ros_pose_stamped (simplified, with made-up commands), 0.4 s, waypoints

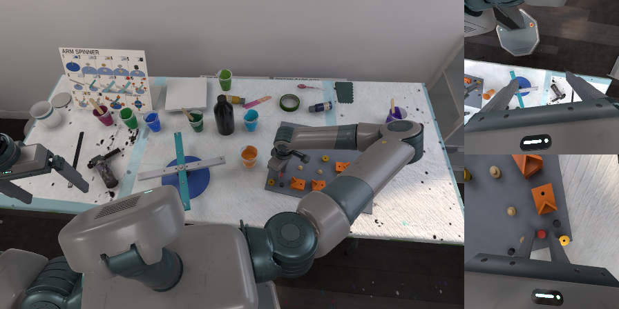R 455 -359 22, 0 0 -100, -63 78 0, 35. L 303 275 485, 0 0 -100, 0 100 0, 128. Base. Camera -55 -139 1098, 51 -3 -86, -18 -98 -7
right_pose: {position: {x: 0.4554, y: -0.3586, z: 0.0224}, orientation: {x: -0.332, y: 0.943, z: 0.000, w: 0.000}}
right_gripper: {position: 0.0354}
left_pose: {position: {x: 0.3029, y: 0.2753, z: 0.4848}, orientation: {x: 0.000, y: -1.000, z: 0.000, w: 0.001}}
left_gripper: {position: 0.1280}
base: {forward: 0.0000, left: 0.0000, turn_left: 0.000}

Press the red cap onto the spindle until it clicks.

right_pose: {position: {x: 0.4551, y: -0.3593, z: 0.0210}, orientation: {x: -0.331, y: 0.943, z: 0.000, w: 0.000}}
right_gripper: {position: 0.0004}
left_pose: {position: {x: 0.3028, y: 0.2752, z: 0.4848}, orientation: {x: 0.000, y: -1.000, z: 0.000, w: 0.000}}
